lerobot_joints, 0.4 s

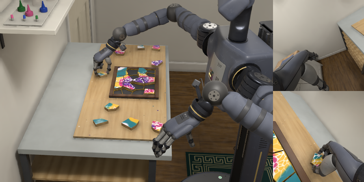R joints 87 82 -101 94 88 -39 2, 545 -472 869, 0 1 -100, 98 18 0, 27, tips 15 18 124, 15 75 125, 6 44 74, -10 41 65, -22 39 59. L joints 110 94 -82 128 85 -82 34, 421 384 1079, 0 0 -100, -100 0 0, 96, tips 15 12 123, 21 -106 124, 4 -106 125, -13 -107 122, -28 -104 102. Torso joints 648. Base. Camera 726 1244 1867, -17 -82 -54, -98 20 1
{"right_j1.pos": 87.3, "right_j2.pos": 82.1, "right_j3.pos": -101.1, "right_j4.pos": 93.8, "right_j5.pos": 87.5, "right_j6.pos": -38.6, "right_j7.pos": 2.2, "right_grip.pos": 28, "right_thumb_x.pos": 15.0, "right_thumb_y.pos": 17.9, "right_thumb_z.pos": 124.5, "right_index_x.pos": 14.7, "right_index_y.pos": 75.1, "right_index_z.pos": 125.4, "right_middle_x.pos": 6.4, "right_middle_y.pos": 43.9, "right_middle_z.pos": 73.6, "right_ring_x.pos": -10.0, "right_ring_y.pos": 40.6, "right_ring_z.pos": 65.4, "right_little_x.pos": -21.6, "right_little_y.pos": 39.2, "right_little_z.pos": 59.2, "left_j1.pos": 110.1, "left_j2.pos": 94.0, "left_j3.pos": -81.7, "left_j4.pos": 127.8, "left_j5.pos": 85.3, "left_j6.pos": -82.1, "left_j7.pos": 34.2, "left_grip.pos": 100, "left_thumb_x.pos": 15.0, "left_thumb_y.pos": 12.0, "left_thumb_z.pos": 123.1, "left_index_x.pos": 21.1, "left_index_y.pos": -105.7, "left_index_z.pos": 124.2, "left_middle_x.pos": 4.0, "left_middle_y.pos": -106.2, "left_middle_z.pos": 125.3, "left_ring_x.pos": -12.5, "left_ring_y.pos": -106.9, "left_ring_z.pos": 121.5, "left_little_x.pos": -28.1, "left_little_y.pos": -104.4, "left_little_z.pos": 102.2, "t1.pos": 647.6, "forward.pos": 0.0, "left.pos": 0.0, "turn_left.pos": 0.0}

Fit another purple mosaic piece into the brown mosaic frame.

{"right_j1.pos": 90.0, "right_j2.pos": 84.4, "right_j3.pos": -98.9, "right_j4.pos": 102.1, "right_j5.pos": 78.8, "right_j6.pos": -44.6, "right_j7.pos": 15.2, "right_grip.pos": 11, "right_thumb_x.pos": 16.0, "right_thumb_y.pos": 30.3, "right_thumb_z.pos": 122.1, "right_index_x.pos": 16.1, "right_index_y.pos": 62.4, "right_index_z.pos": 123.2, "right_middle_x.pos": 6.4, "right_middle_y.pos": 44.0, "right_middle_z.pos": 68.3, "right_ring_x.pos": -10.0, "right_ring_y.pos": 40.6, "right_ring_z.pos": 61.1, "right_little_x.pos": -20.1, "right_little_y.pos": 40.2, "right_little_z.pos": 54.8, "left_j1.pos": 110.1, "left_j2.pos": 94.0, "left_j3.pos": -81.7, "left_j4.pos": 127.8, "left_j5.pos": 85.3, "left_j6.pos": -82.1, "left_j7.pos": 34.2, "left_grip.pos": 100, "left_thumb_x.pos": 15.0, "left_thumb_y.pos": 12.0, "left_thumb_z.pos": 123.1, "left_index_x.pos": 21.1, "left_index_y.pos": -105.6, "left_index_z.pos": 124.2, "left_middle_x.pos": 4.0, "left_middle_y.pos": -106.2, "left_middle_z.pos": 125.3, "left_ring_x.pos": -12.6, "left_ring_y.pos": -106.9, "left_ring_z.pos": 121.5, "left_little_x.pos": -28.2, "left_little_y.pos": -104.4, "left_little_z.pos": 102.2, "t1.pos": 647.6, "forward.pos": 0.1, "left.pos": 0.1, "turn_left.pos": 0.0}
